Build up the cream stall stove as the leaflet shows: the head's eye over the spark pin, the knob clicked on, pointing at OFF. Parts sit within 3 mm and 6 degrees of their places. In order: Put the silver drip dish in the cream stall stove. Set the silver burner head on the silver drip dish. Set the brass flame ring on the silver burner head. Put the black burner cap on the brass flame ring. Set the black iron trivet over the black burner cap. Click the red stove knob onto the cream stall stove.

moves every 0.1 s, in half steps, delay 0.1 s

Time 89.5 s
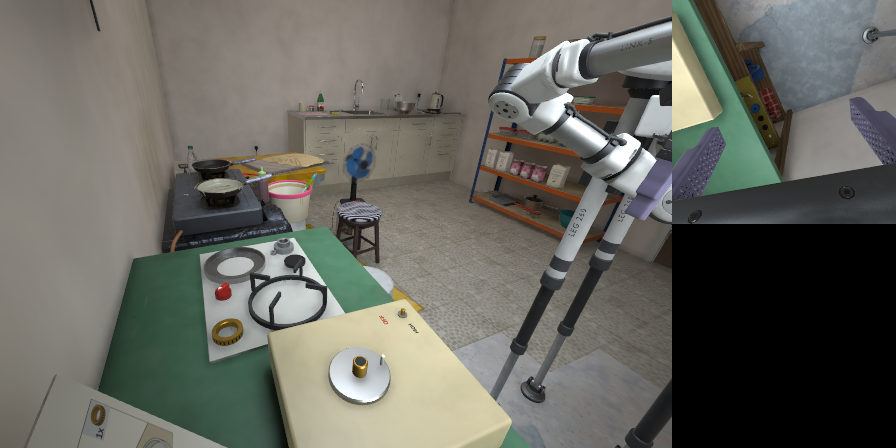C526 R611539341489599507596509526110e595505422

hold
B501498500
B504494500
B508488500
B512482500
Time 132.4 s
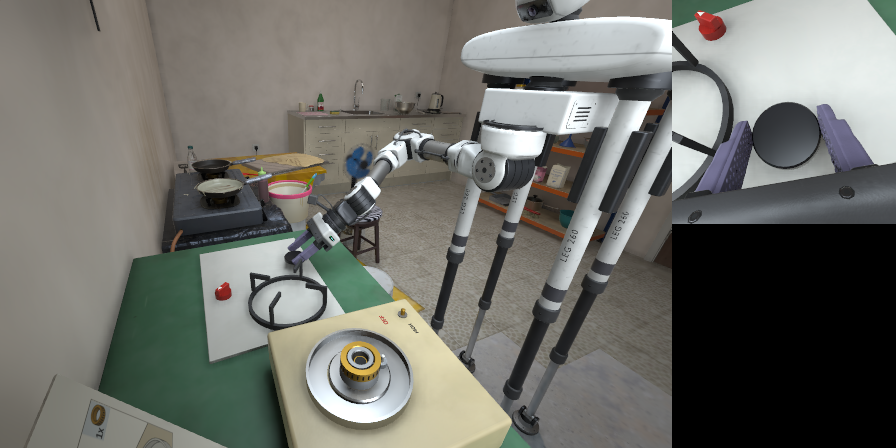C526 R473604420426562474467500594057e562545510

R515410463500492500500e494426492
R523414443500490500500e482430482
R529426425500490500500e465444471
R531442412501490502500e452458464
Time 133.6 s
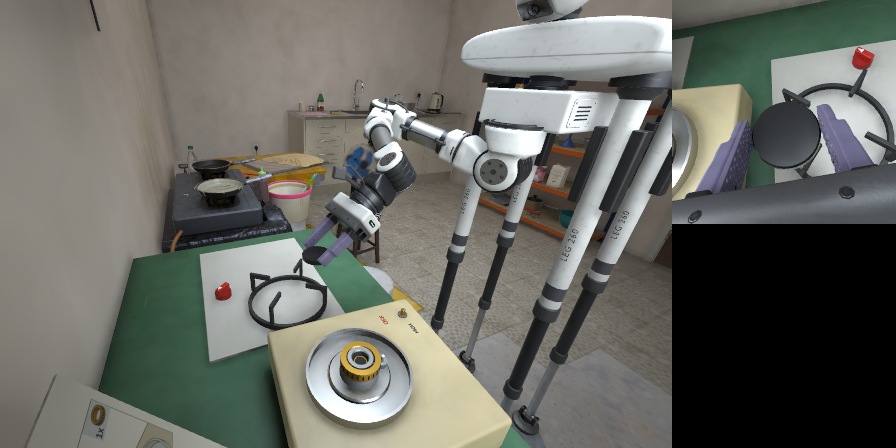C526 R494579365433562459447500585057e529526478

R540500394500490500500
R540502394500488500500e450504393
R539506397500490500500e458500391
R540508399500490500500e465504392
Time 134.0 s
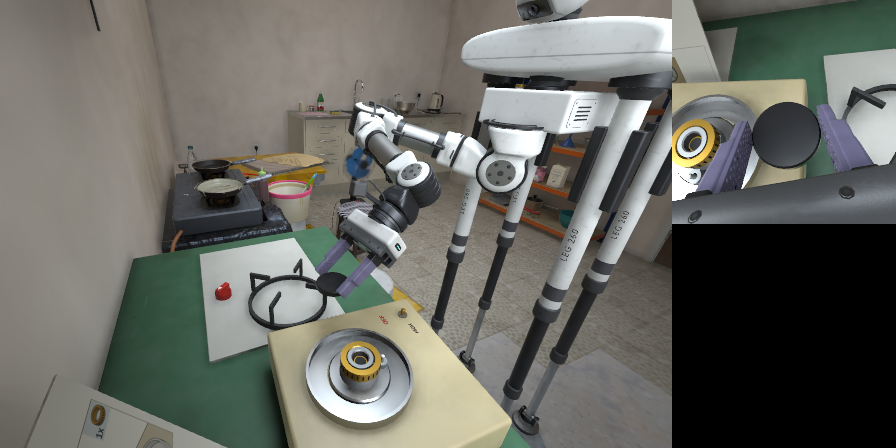C526 R502579343436562454441499581057e518527456

R539510404500492500500e472510397
R532514421498494501500e482512412
R524516441498494501500e490514436
R515516463
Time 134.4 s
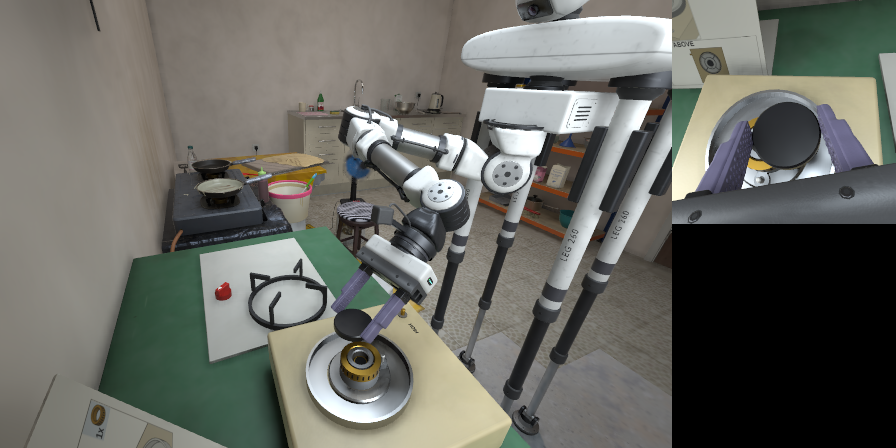C526 R509582325438562451437499578057e514529437

R508516480
R503510492
hold
hold
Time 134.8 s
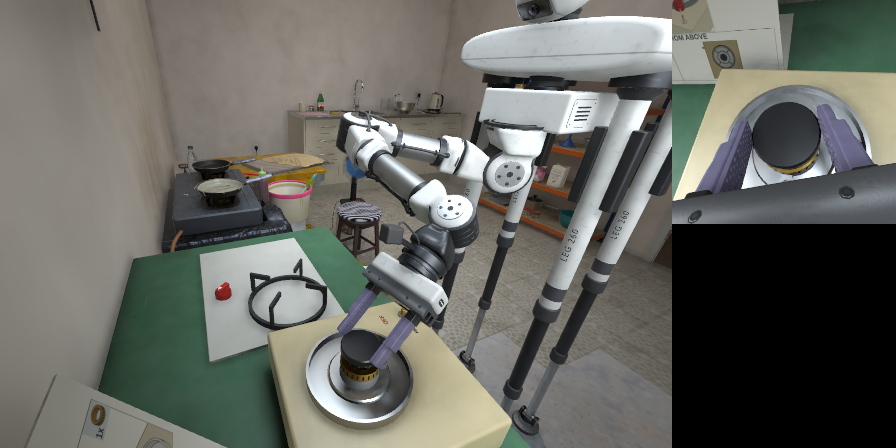C526 R510585323439562450437500577057e513531434

hold
R500502500
R500506500
R500508500502500499500
R500508500
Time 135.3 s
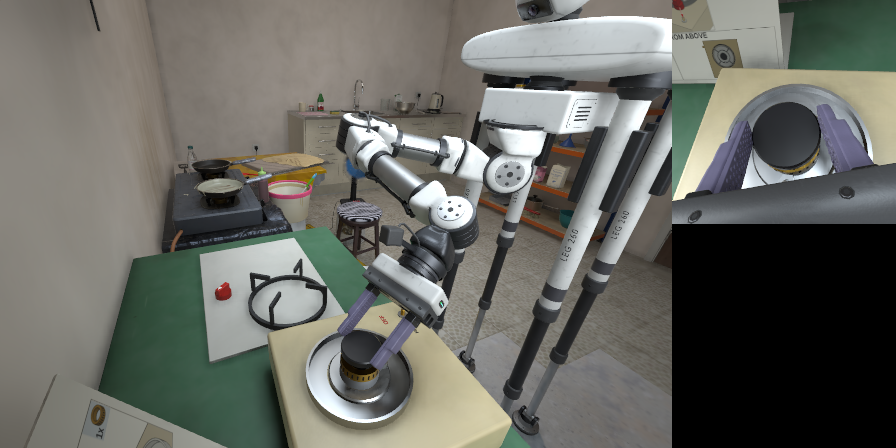C526 R510586323439562451437499577057e513532434

R500508500
R500510500
R500510500
R500508500
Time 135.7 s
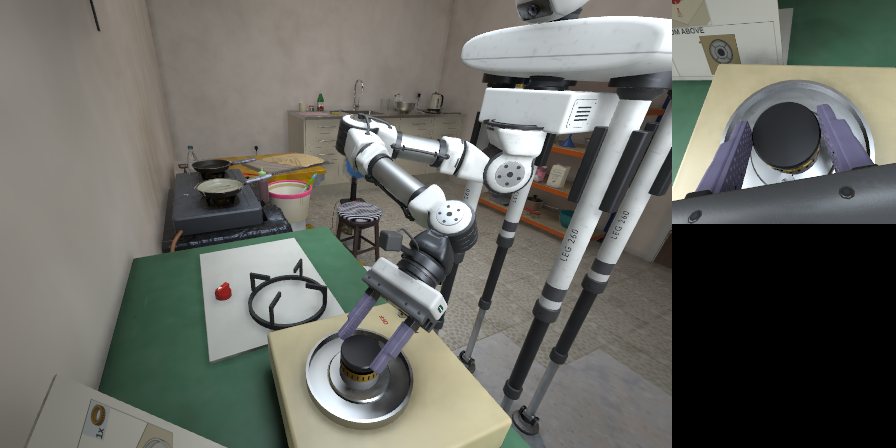C526 R510588323439562451437499577057e513533434

R501506502
hold
hold
hold
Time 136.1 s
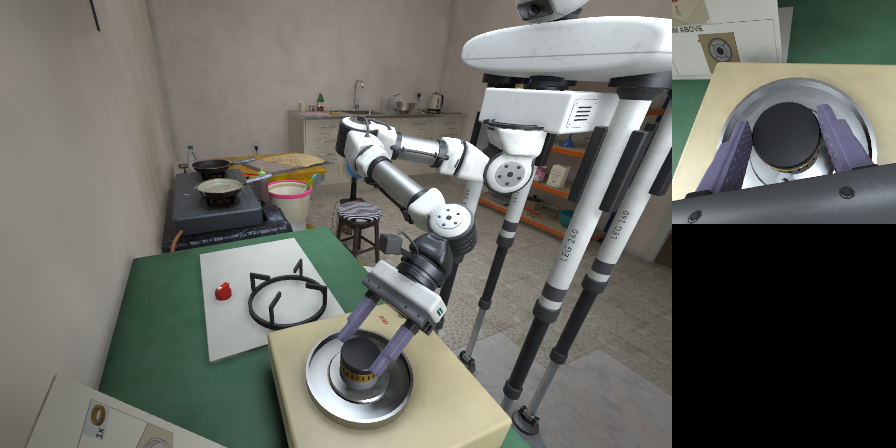C526 R510588323439562450437500577057e513533434

R500500500500500500500
hold
hold
hold
R500500500500500500514
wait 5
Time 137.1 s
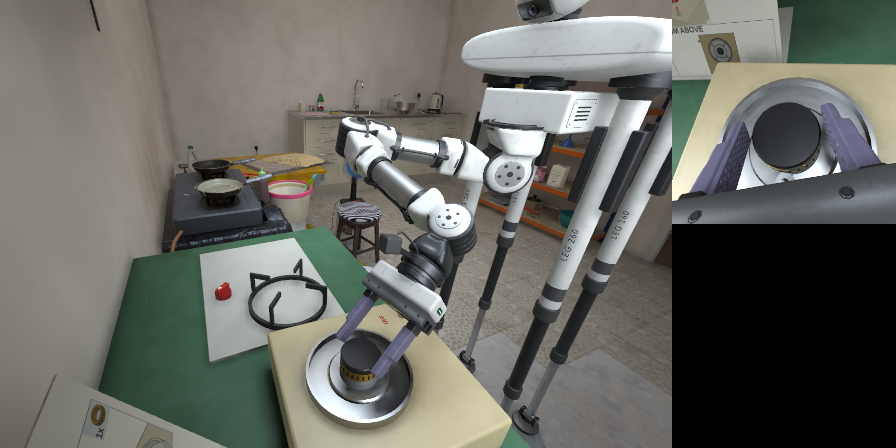C526 R510588323439562450437500577071e513534434

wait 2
R500492500
R499482503
R497470511503506501500
R492464524503514501460
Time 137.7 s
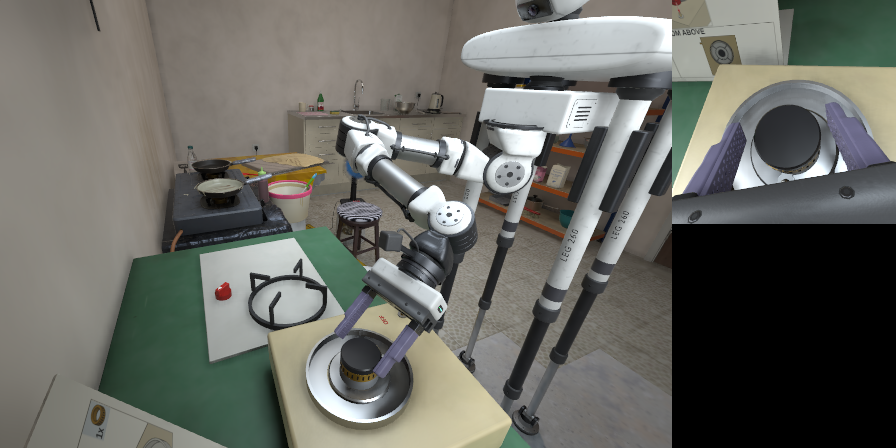C526 R510585324438562452438499578071e513531434

R483468549500524500460
R472478577498532501460e508478541
R464486597498538501463
R463492604500544500500
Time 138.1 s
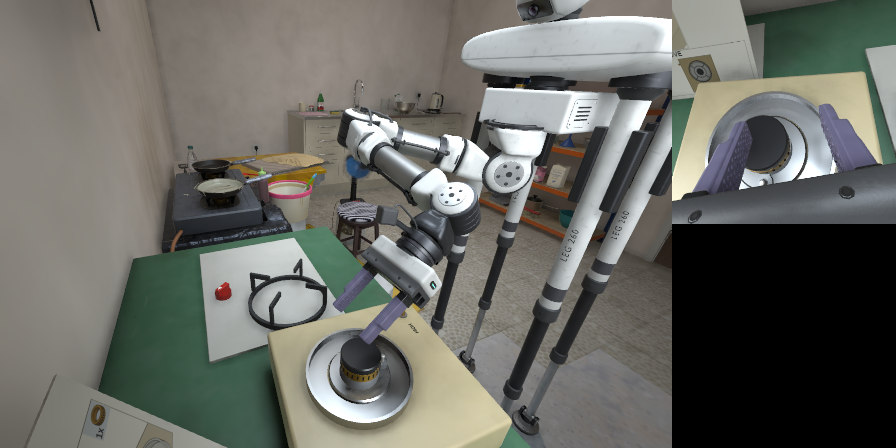C526 R506580335430562463453500588046e515527442

R462498607500548500500
R462502605501548502500
R462508605501548502500
R463516604500548500500e508506534
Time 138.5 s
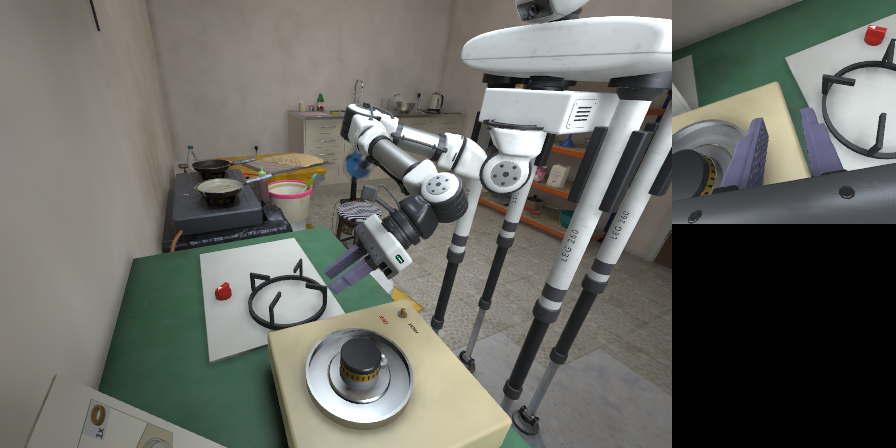C526 R497580361422561491489500599030e516527451

R468530595500544500500e508498529
R472542582500538500500e509482518
R481546555501528502500e502492499
R488544533501520502500e495508491
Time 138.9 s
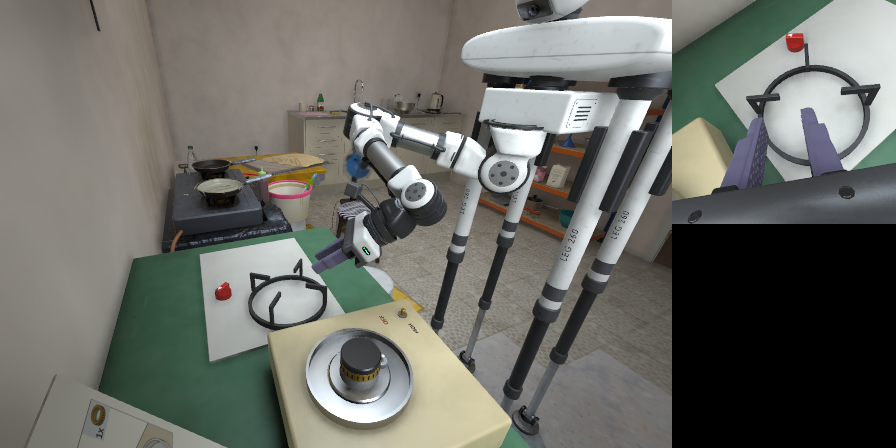C526 R491586377422561511514500599030e518526455

R497538515502514499500e492514484
R498526505502508499500e495500485
R500512500500504500500e498494487
R500504500
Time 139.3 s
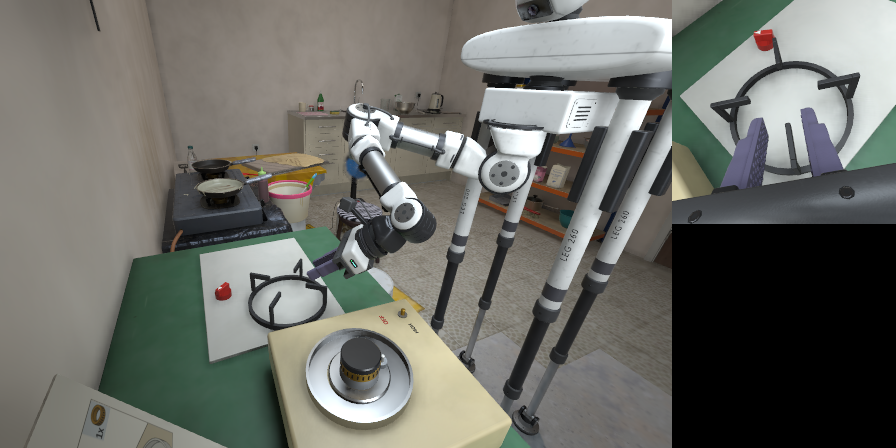C526 R490593380423561518523499597030e517527452

hold
hold
R494508501
R487518502
R484530504499500498500
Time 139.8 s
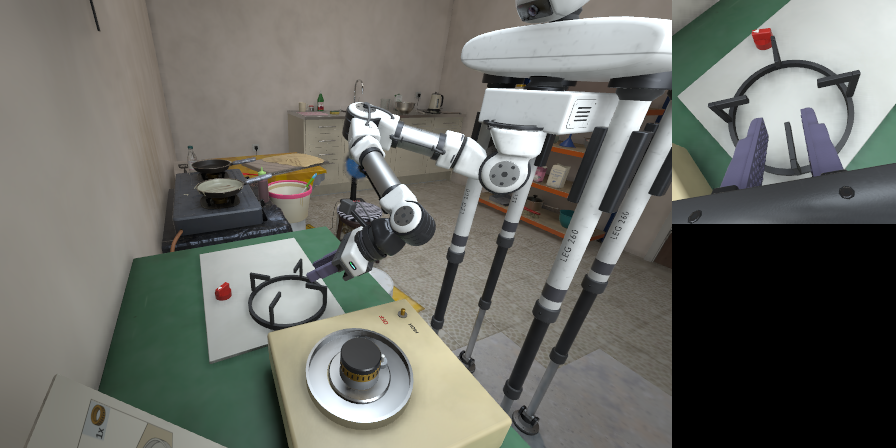C526 R489595380423561518523500597030e517528452

R486538503
R490538503
R496532500498498501500
R500524500
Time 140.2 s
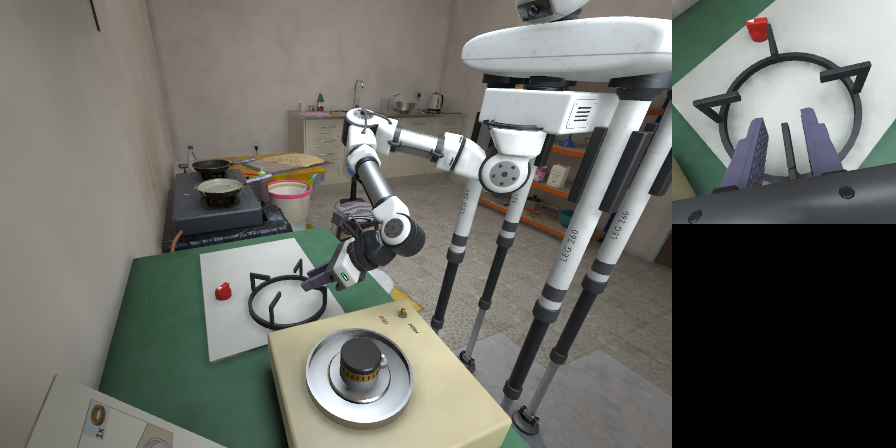C526 R487603380423562518523500597030e516532452

R500516500
R500510500
hold
hold
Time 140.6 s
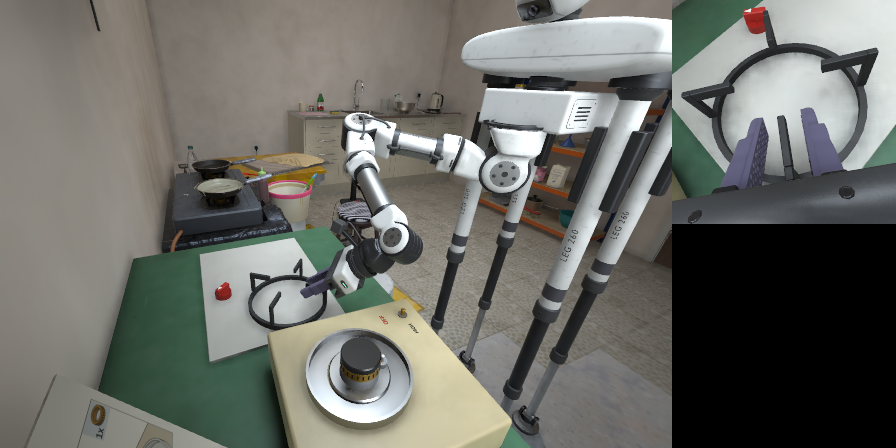C526 R487605380423562517522501597030e515534452

R499498498500500500470
hold
R500500500
hold
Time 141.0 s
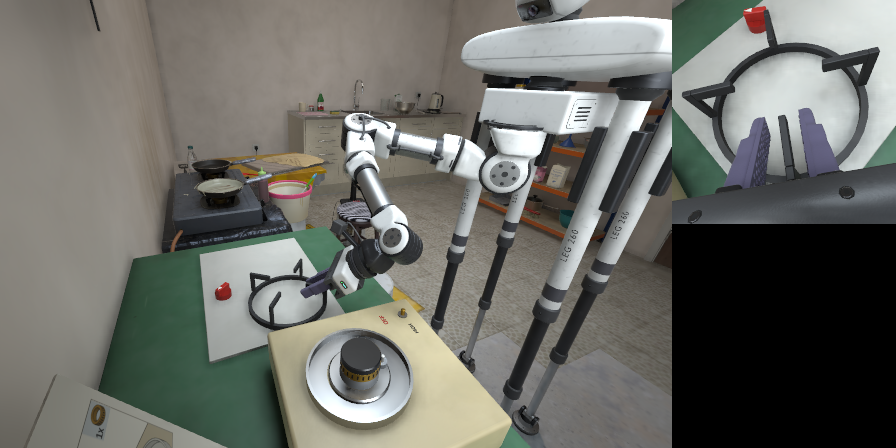C526 R487605380423562517522501597012e515534452

hold
hold
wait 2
R500490500
R500478500500498500500
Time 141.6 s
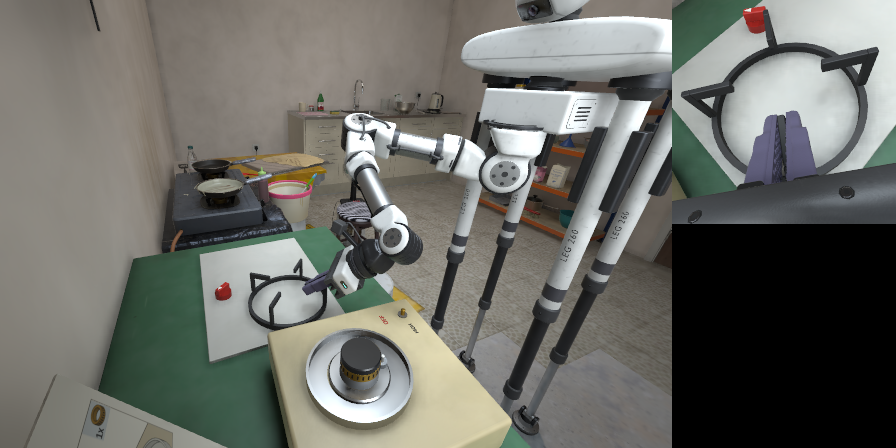C526 R487604380424562517522500597006e516534452

R501458502500490500500
R505442504501482502500
R508422503501476502500
R512412496501470502500e538432552
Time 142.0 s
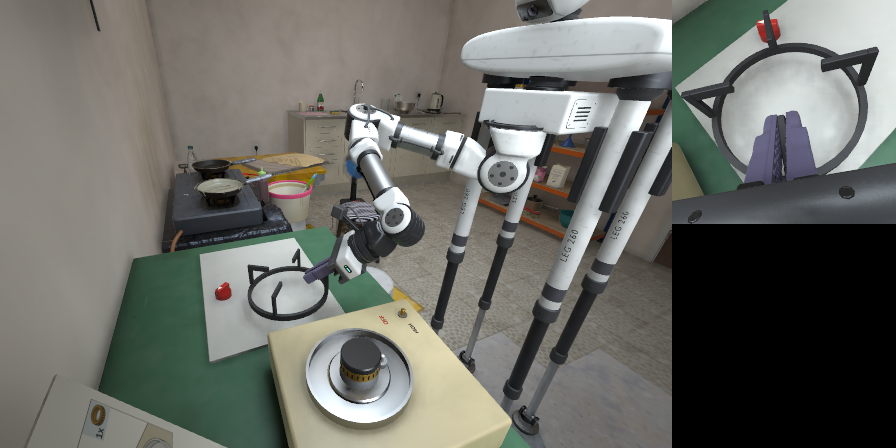C526 R488591380423563506508500600006e520525460

R516416487501466502500e539448554
R520424478499464503500e532486558
R526436471499464503500e525500545
R527446464499464503500e522490529
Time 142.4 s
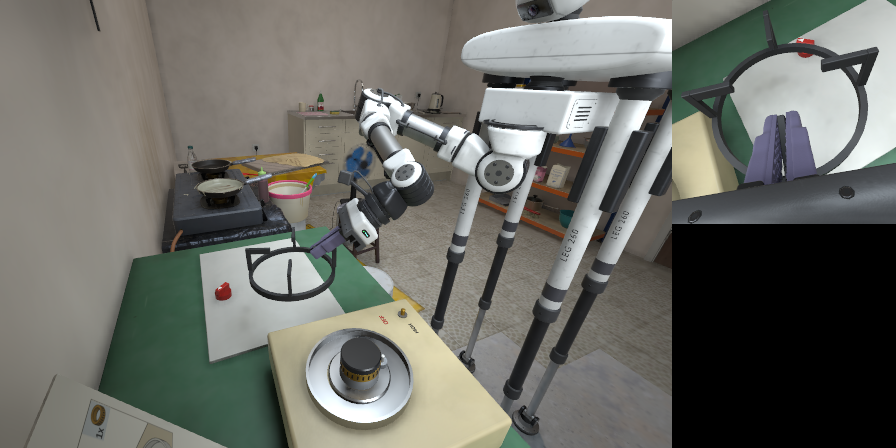C526 R493576375424563485481501598006e527519471

R530458458499464503500
R533468454499464503500
R534478451501464502500
R532484448501464502500
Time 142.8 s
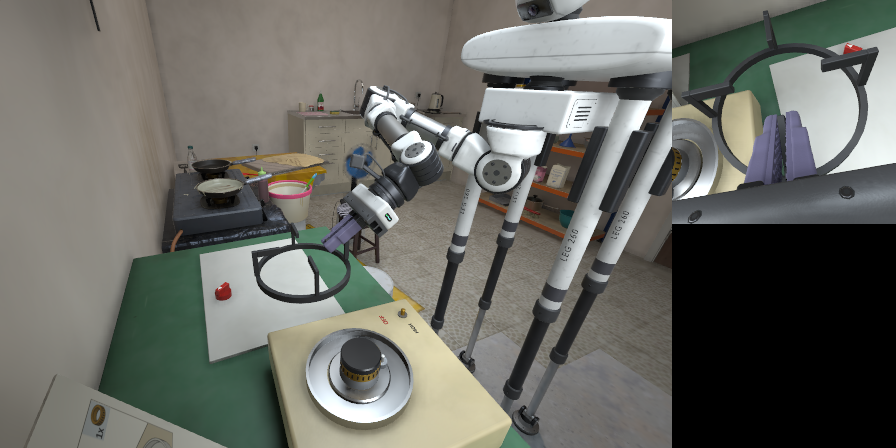C526 R500570365430562465455500589006e529517474

R534490447498464501500e499502498
R534494447498464501500e496504497
R531498446498464501500e494508492
R532502443498464501500e489512488
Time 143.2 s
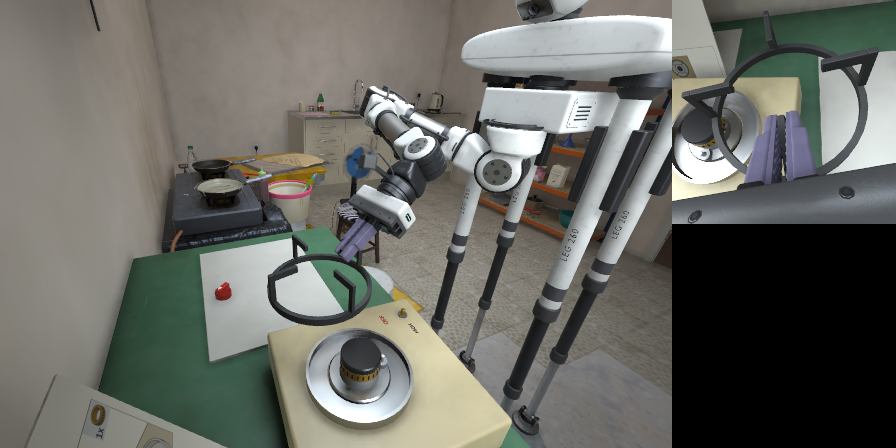C526 R506570354442562447433501574006e529518473

R531508442498464501500e486514482
R533510441498464501500e484514477
R533518438498466501500e478518471
R533528438498466501500e476522465
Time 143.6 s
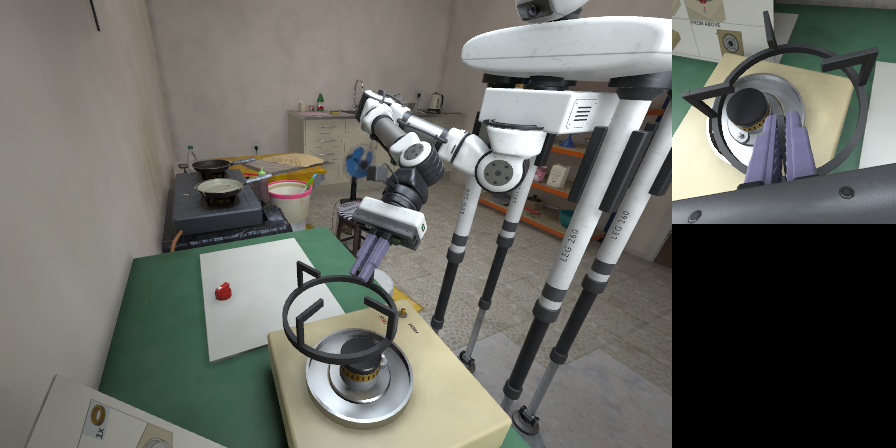C526 R512572342456562435418501557006e525521468

R526538451498470501500e479528472
R517540467498478501500
R508534485498486501500
R502524495500492500500
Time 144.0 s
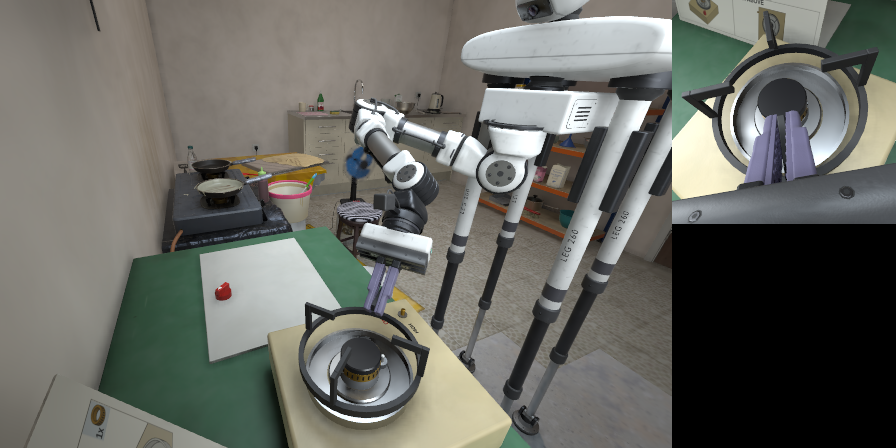C526 R517581334468562428409501541006e521527464

R500510500
R501502502498498501500
R501498502
hold
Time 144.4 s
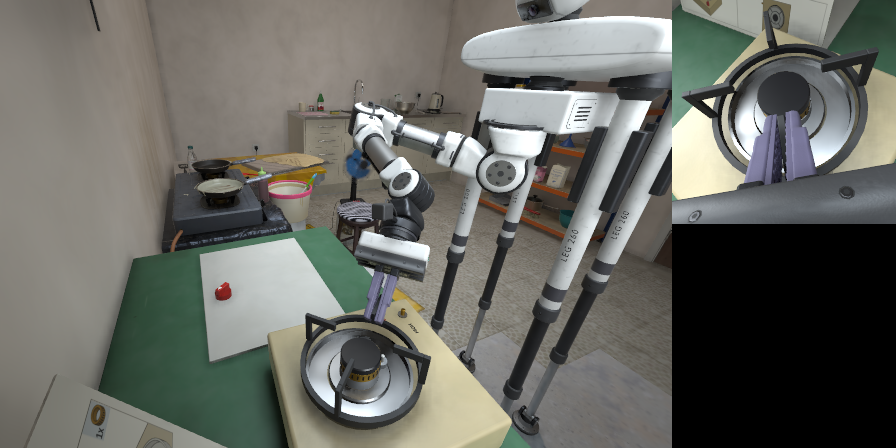C526 R516582334469562428408500539006e521527464

hold
R500500500496500502500
R498504501495500503500
R498506501
R498506501
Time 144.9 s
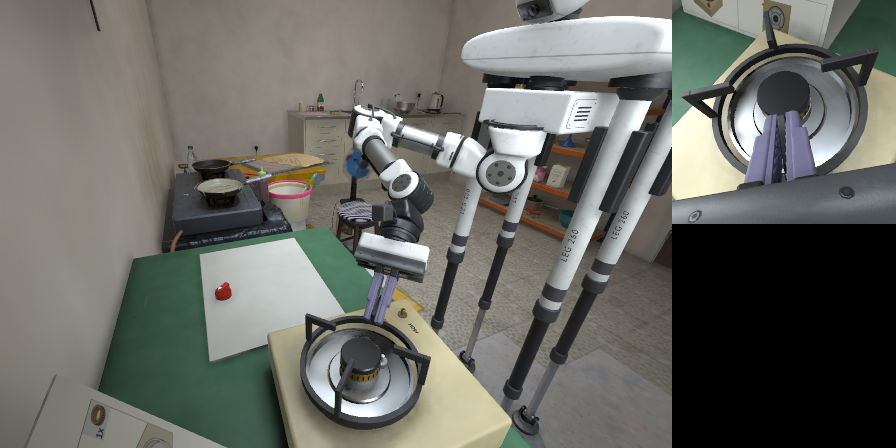C526 R516583334469561427408500539006e521530465

R500508500
R500508500
R500508500
R500508500
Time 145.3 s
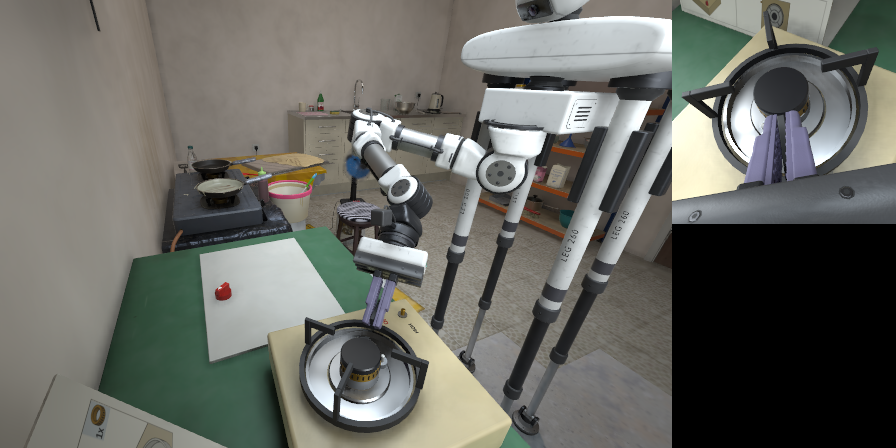C526 R516586334469561427408500539006e520532465

R500508500
R500508500496500502500
R501506502
R501504502e501502502
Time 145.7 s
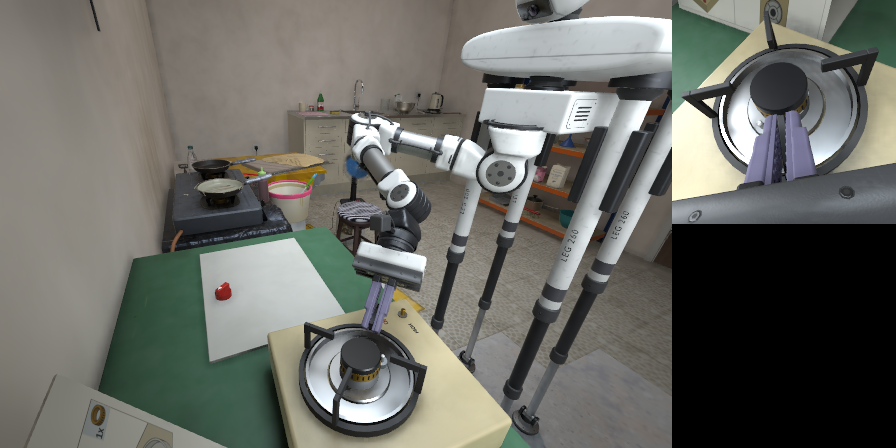C526 R516588334468560426408500540006e520536465

R501502502e501496497
R500502500500500500500e500496500
Re500502500
hold
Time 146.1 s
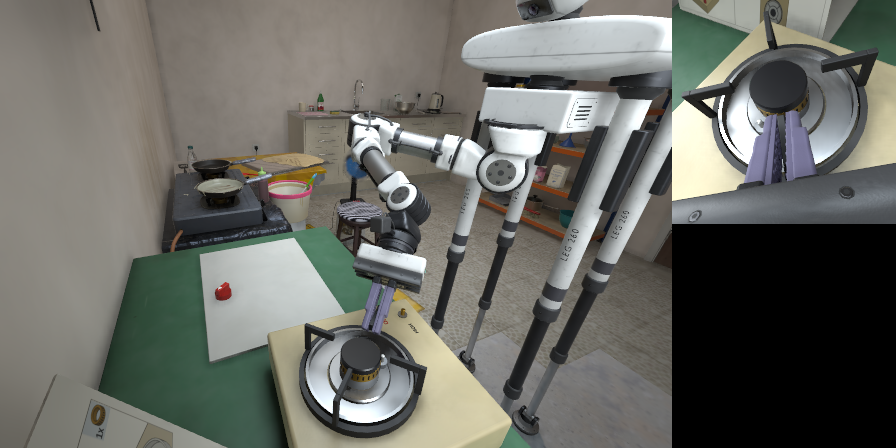C526 R516588334468560426408500540006e520534465

R500498500498500501500
hold
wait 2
R500500500500500500513
hold
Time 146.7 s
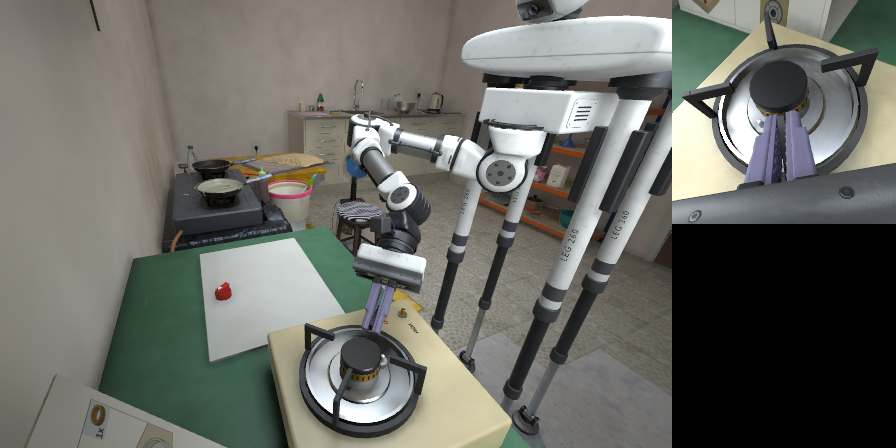C526 R516588334468560426408500540006e520535465

hold
hold
hold
hold
R500492500
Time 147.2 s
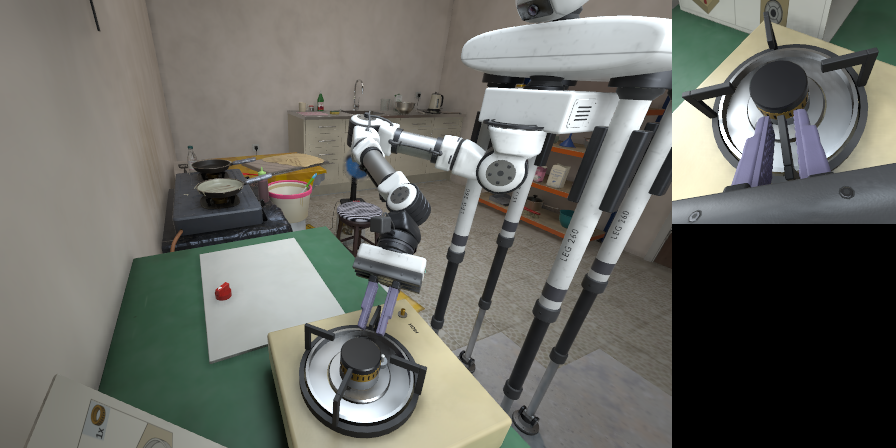C526 R516588334468560426408500540019e520535465

R500478500502500499500
R496458502502502499500
R487446509500504500537e517442507
R457452531500508500500e528446528
